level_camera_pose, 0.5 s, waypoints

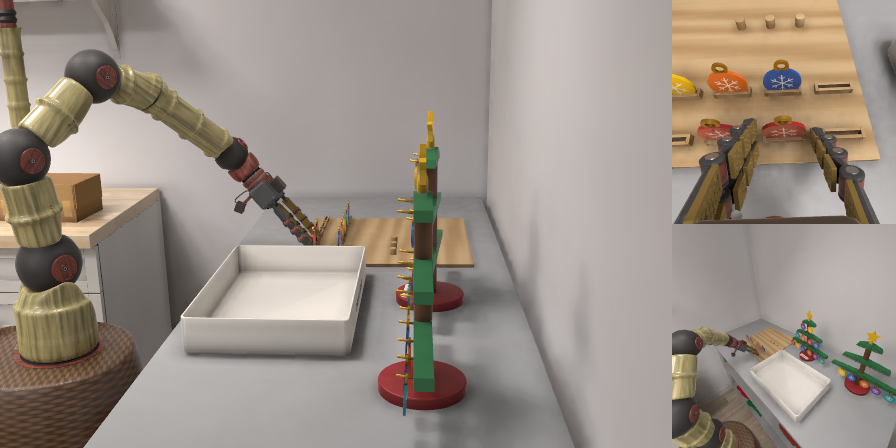R -87 526 1831, 64 76 -6, -10 0 -99, 56. Base. Camera 1410, -1 26 97, 100 3 0
R478632708564576494490500401056 B500500500

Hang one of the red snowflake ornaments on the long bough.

R479632708564576494490500401044
